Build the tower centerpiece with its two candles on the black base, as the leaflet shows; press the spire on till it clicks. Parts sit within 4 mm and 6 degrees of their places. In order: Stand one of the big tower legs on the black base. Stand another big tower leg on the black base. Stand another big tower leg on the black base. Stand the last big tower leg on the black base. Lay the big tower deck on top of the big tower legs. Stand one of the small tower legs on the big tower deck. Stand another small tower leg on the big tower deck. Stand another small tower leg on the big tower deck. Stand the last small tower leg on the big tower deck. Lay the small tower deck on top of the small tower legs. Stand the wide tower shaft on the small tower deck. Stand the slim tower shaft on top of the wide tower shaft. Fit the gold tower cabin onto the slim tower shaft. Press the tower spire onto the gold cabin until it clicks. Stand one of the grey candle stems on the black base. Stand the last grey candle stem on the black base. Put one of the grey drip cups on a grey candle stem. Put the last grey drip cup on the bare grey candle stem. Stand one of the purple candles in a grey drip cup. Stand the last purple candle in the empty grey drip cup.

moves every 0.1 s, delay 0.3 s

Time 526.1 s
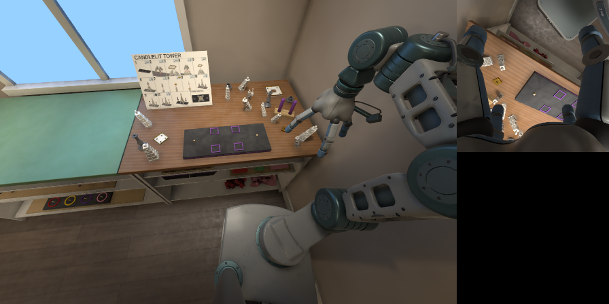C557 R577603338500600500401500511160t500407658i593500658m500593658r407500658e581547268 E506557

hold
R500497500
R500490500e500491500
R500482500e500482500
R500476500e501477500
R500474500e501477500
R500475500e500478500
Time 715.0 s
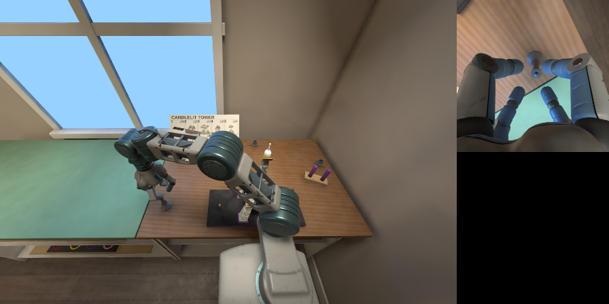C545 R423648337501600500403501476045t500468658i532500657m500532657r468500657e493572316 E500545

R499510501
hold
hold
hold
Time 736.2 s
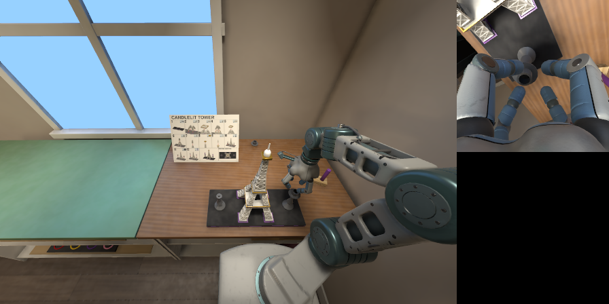C545 R572642350501600503599499517044t500468657i531500657m500532657r469500657e576551281 E500545

R488500554505520504500
R488501554505519503500e494508540
R488503554504519504500
R488505554504519504500
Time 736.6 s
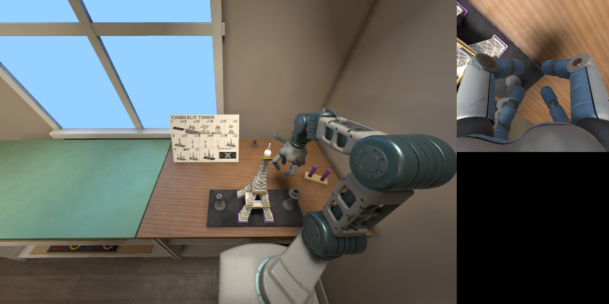C545 R567642374497600508599504488044t500468657i531500657m500532657r469500657e571552300 E500545

R488508553504520505500
R487511553504520505500
R489514553504519505500
R489516552504519505500
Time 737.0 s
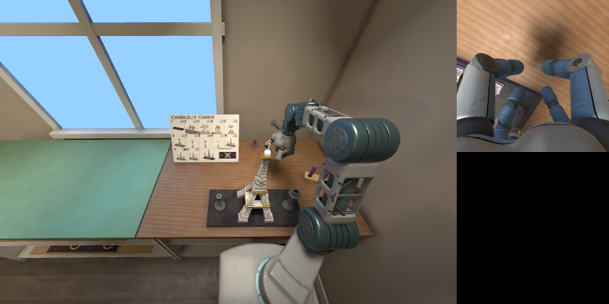C545 R561644397494599514591511461044t500468657i531500657m500532657r469500657e568557319 E500545

R488518551504519506500
R489520550504519506500
R489523550504519506500
R489523549503519507500
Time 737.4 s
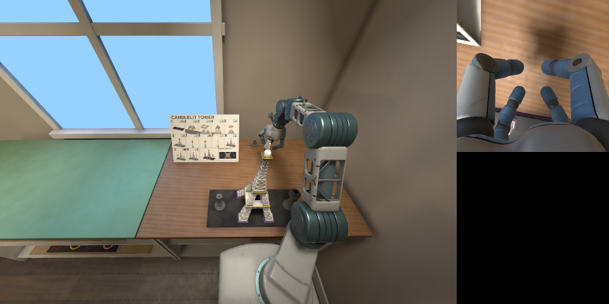C545 R557650416492598519578518440044t500468657i531500657m500532657r469500657e564566337 E500545

R489524548503519507500
R490524546503518507500
R491523539503516506500
R494522530503513505500
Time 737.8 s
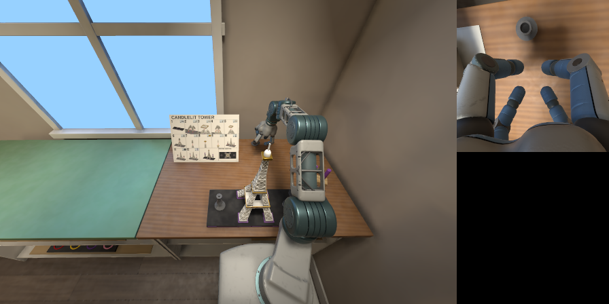C545 R552659438489596525556527421044t500468657i531500657m500532657r469500657e560581353 E500545

R497520518502509504500
R498517508501505502500
R500510503501503501500
hold
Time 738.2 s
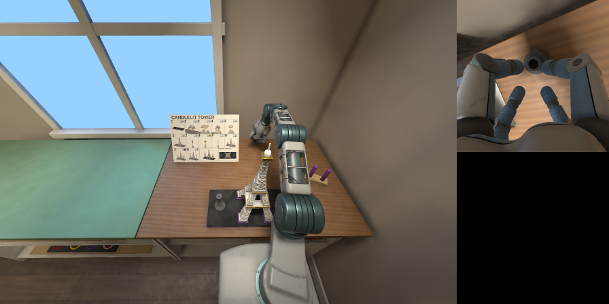C545 R549670453487594530534533412044t500468657i531500657m500532657r469500657e557597362 E500545

hold
hold
R499505500
R498510501
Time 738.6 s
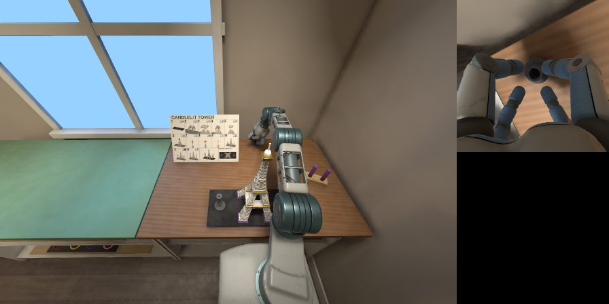C545 R549673454487594531531534411044t500468657i531500657m500532657r469500657e557598363 E500545

R498514502
R499513503
R500512502
R500509502
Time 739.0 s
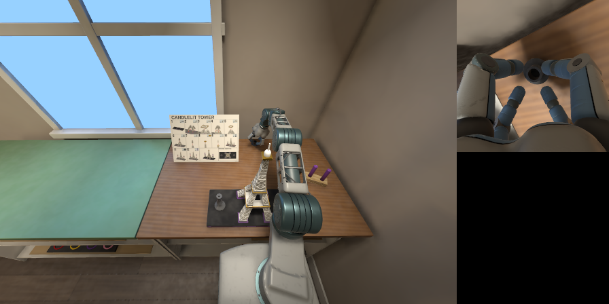C545 R548676454487594531531534411044t500468657i531500657m500532657r469500657e556600364 E500545

R500506501
R500502500
hold
Rt500505500i496500500m500495500r506500500
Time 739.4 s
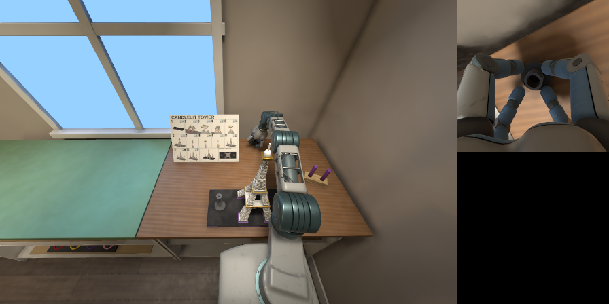C545 R548680455487594531531534411044t500468657i531500657m500532657r469500657e556603364 E500545

Rt500511500i490500500m500489500r511500500
Rt500509500i492500500m500492500r508500500
Rt500509496i486500494m500486494r514500494
Rt500521488i467500480m500466480r533500480
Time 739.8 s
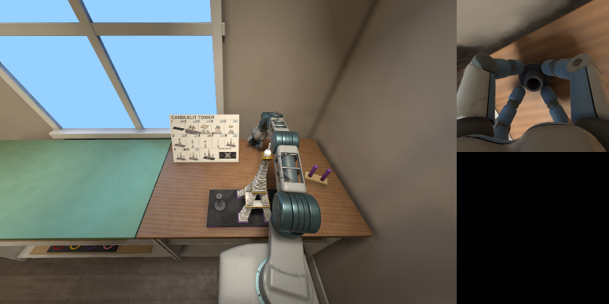C545 R548681455487594531531534411040t500471657i529500657m500530657r471500657e556603364 E500545

Rt500532478i452500462m500452461r547500462
R500499500t500526484i460500472m500460471r541500470
R500496500t500521488i467500478m500466477r535500476
R500492500
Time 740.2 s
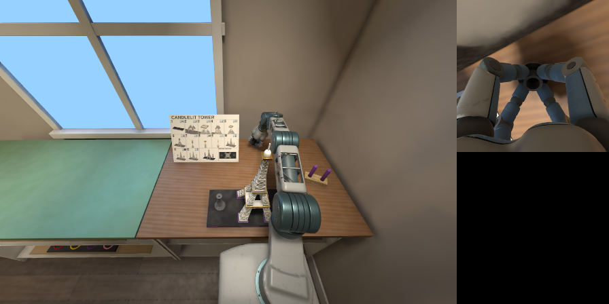C545 R548681455487594531531534411022t500480655i520500655m500520655r480500656e556603364 E500545

R500488500
R500486500
R500490500
Re502500498
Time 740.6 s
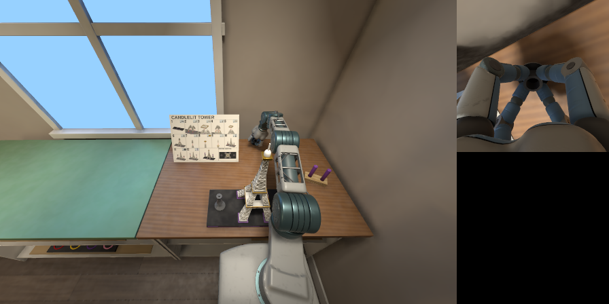C545 R548677455487594531531534411021t500480655i520500655m500520655r480500656e556602364 E500545

hold
hold
R502495496500496498500
R506491491499491496500
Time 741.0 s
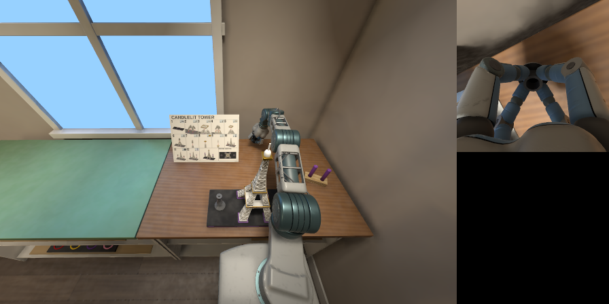C545 R548675455487594531531534411021t500480655i520500655m500520655r480500656e557601364 E500545

R516492482498485494500
R525497474497480492500
R529500468497476491500t500524485i462499473m500462472r539499471
R529500466496475491500t500527483i458499468m500458467r543499466
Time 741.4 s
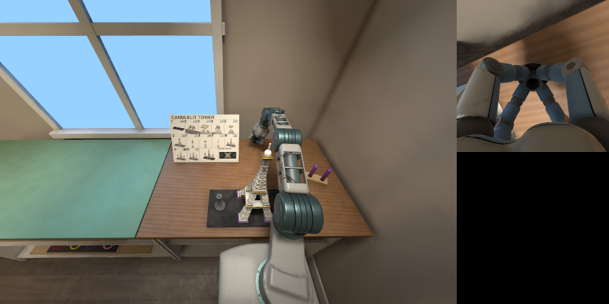C545 R552673451488595529544531416021t500480655i520500655m500520655r480500656e559596362 E500545

R529500466496475492500t500530479i455499462m500455461r546499460e520484483
R529500466496474492500r546499461
R531500466495474493500t500530480r546499461
R529500466495474493500i455499463r546499461
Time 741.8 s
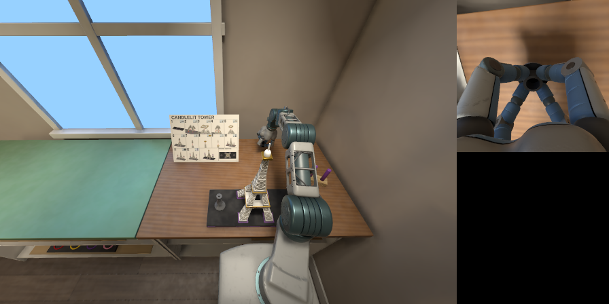C545 R562673439491597522571521433021t500480655i520500655m500520655r480500656e566587355 E500545

R529501466494474494500
R530501466494474494500
R529502467494475495500
R527503469494475496500
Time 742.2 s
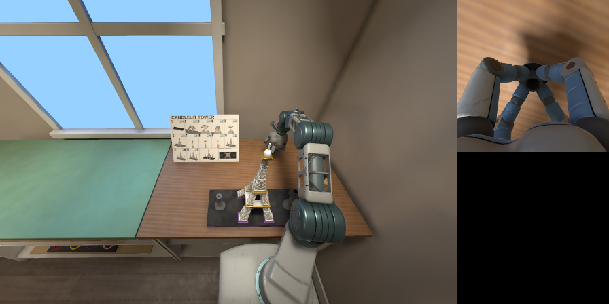C545 R575673423495599513593509465021t500480655i520500655m500520655r480500656e573581348 E500545

R524506473495478497500
R518509479496482498500
R511513488497488498500
R504514496498492499500
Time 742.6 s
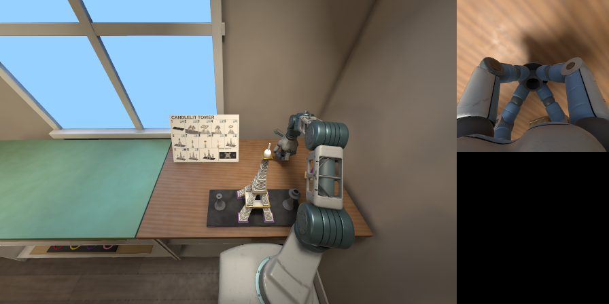C545 R588674410499600504600501501021t500480655i520500655m500520655r480500656e579578342 E500545

R500509500t500528482i457499466m499457465r544499464
R500502500499499499500t500523486i463499473m499462472r538499471
Rt500520489i467499478m499466477r535499476
Ri467499478m499466477r535499476
